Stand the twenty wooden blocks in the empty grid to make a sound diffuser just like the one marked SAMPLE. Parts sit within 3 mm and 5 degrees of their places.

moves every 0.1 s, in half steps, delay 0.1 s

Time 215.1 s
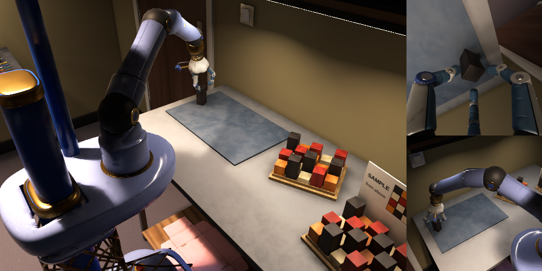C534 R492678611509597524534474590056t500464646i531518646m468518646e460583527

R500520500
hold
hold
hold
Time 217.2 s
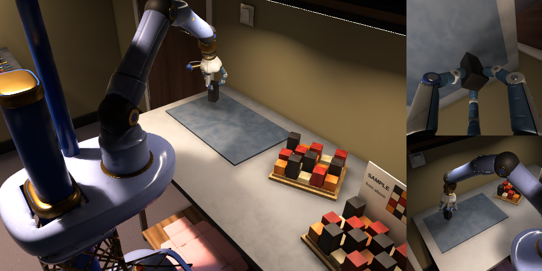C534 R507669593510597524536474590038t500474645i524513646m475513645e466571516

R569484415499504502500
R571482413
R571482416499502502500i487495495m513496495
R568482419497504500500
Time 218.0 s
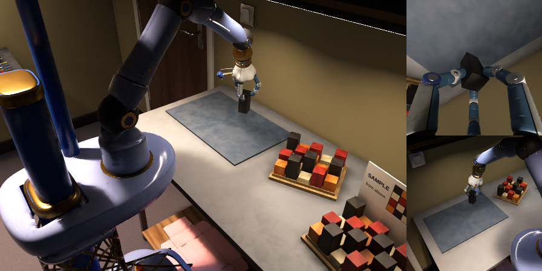C534 R538662556510597523540474588038t500474645i524513646m475513645e479561495

R571482416497504500500
R571482416
R568484416500502500500
R569484415500504500500i487496496m513497496
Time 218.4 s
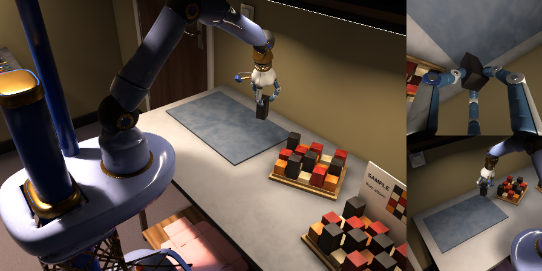C534 R554658537511597522542475587038t500474645i524513646m476513645e485561486

R568484416
R570484417500502500500e529514473
R571486416500504500500t500506498i486495495m513496495
R571488416
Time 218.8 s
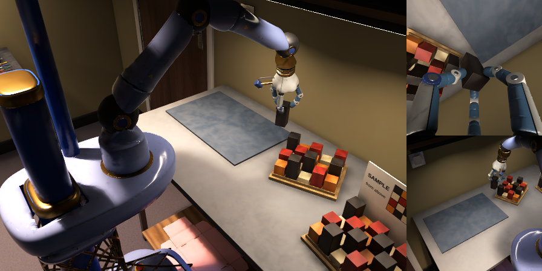C534 R570654519511597522544475586038t500475645i525513646m476514646e492563478

R571490413498504499500
R571490413498504499500
R571490416
R570492417500502500500
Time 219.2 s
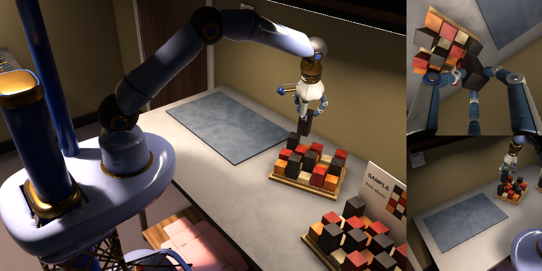C534 R585652500512597521546476586038t500475645i525513646m476514645e500569471

R562496426500504500500
R552504437
R534518458
R517526478
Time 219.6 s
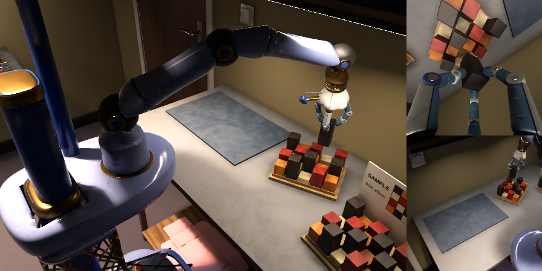C534 R598652485511597521547476585038t500475645i525513646m476514645e510581464

R507518492
R501506498
hold
Ri486496495m514496495
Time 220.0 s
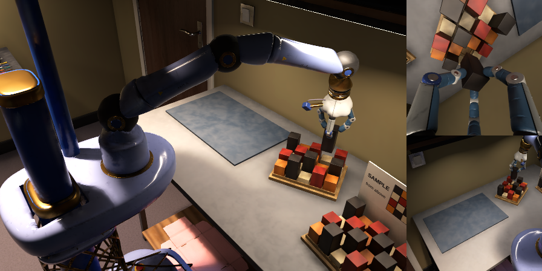C534 R600656483512597521547476585038t500475645i525513646m476514645e512584463

hold
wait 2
R502510501500496500500
R503526503500492500500i485496494
R502548501500494500500
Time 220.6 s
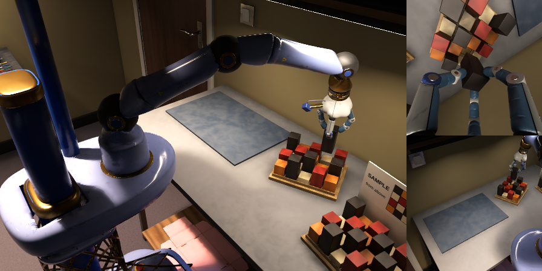C534 R600657483511597521545476586038t500475645i525513646m476514645e512585463

R500564500t500505498
R500564500
R500558500500500500500
R498544499
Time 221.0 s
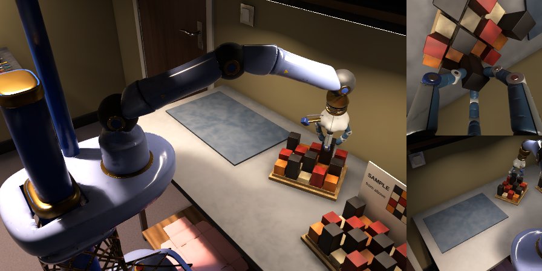C534 R600670483511597521544476587038t500475645i525513646m476514645e515589463

R498534499
R500520500
R500512500
R499508502
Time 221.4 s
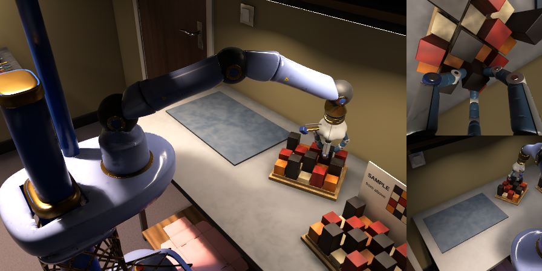C534 R600677483511597521544476587038t500475645i525513646m476514645e516592463

R499508502
R500510500
R498514499
hold
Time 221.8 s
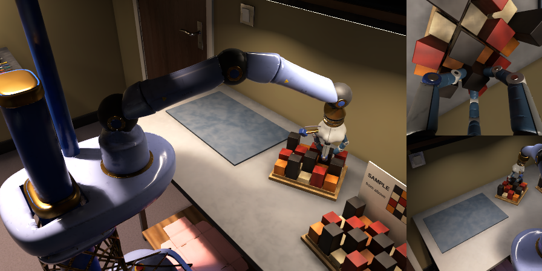C534 R600680483511597521544476587038t500475645i525514646m476514645e516593463

hold
R500498500
hold
R500500500t500503499i488497496m511497496
Rt500501500i496499499m504499499
R500502500t500499500i501500500m499500500
Rt500499500i501501500m499501500
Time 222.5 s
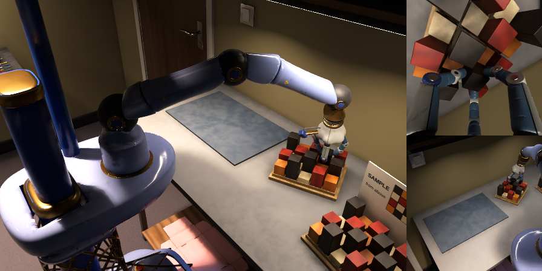C534 R600680483511597521544476587038t500475645i525514646m475514646e517594463

Rt500498500i501501500m499501500
Rt500497500i502501500m498501500
Rt500493500i504503500m496503500
R500496500t500493501i504503500m495503500
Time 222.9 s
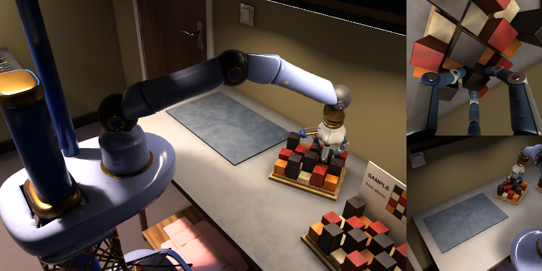C534 R600681483511597521544476587043t500473645i527515646m473515646e517594463

R500490500t500494501m497502500
R500472500m498501501
R496452499
R480436493t500499500
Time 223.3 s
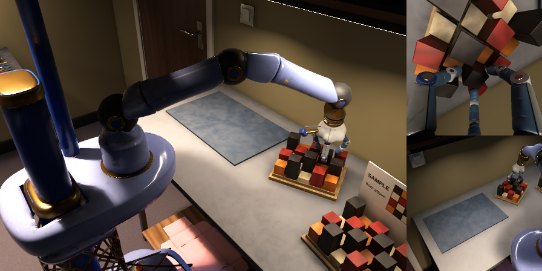C534 R600679483511597521544476587054t500466646i531517646m469518646e516593462

R462426483
R442428476
R427434471
R421438468
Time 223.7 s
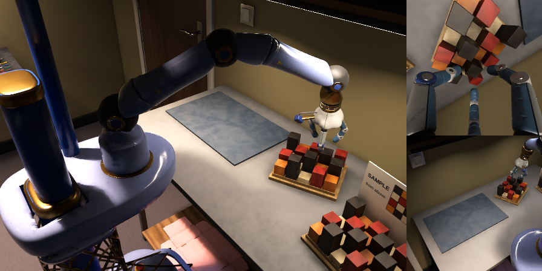C534 R592663480512597522544476587055t500465646i531518646m469518647e508577461

R424442468
R432448472
R440454474
R453464480
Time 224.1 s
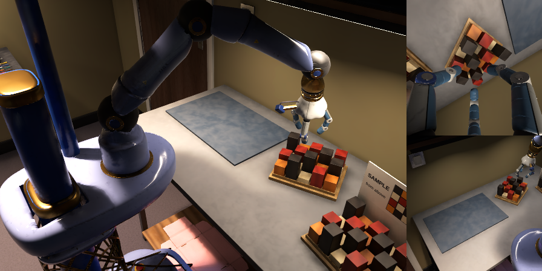C534 R576650473512597522544475587055t500464646i531518646m469518647e493560457

R467474487
R483486493
hold
hold
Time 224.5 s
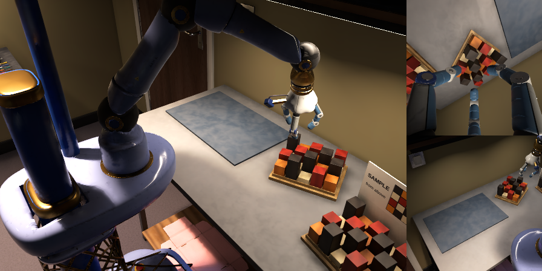C534 R568645470512597521544476587055t500464646i531518646m469518647e486554456

hold
hold
hold
hold
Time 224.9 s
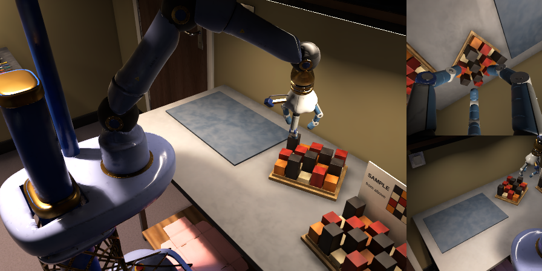C534 R568645470511597521544476587055t500464646i531518646m469518647e486554456

hold
hold
hold
hold
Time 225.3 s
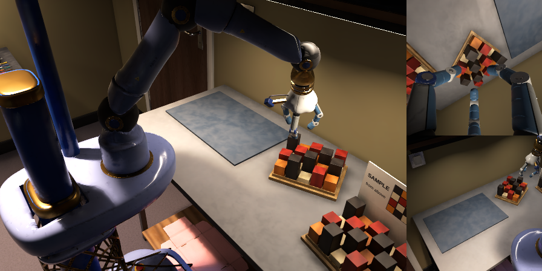C534 R568645470511597521544476587055t500464646i531518646m469518647e486554456

hold
hold
hold
hold
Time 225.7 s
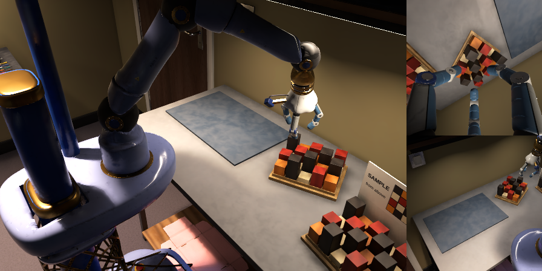C534 R568645470511597521544476587055t500464646i531518646m469518647e486554456

done
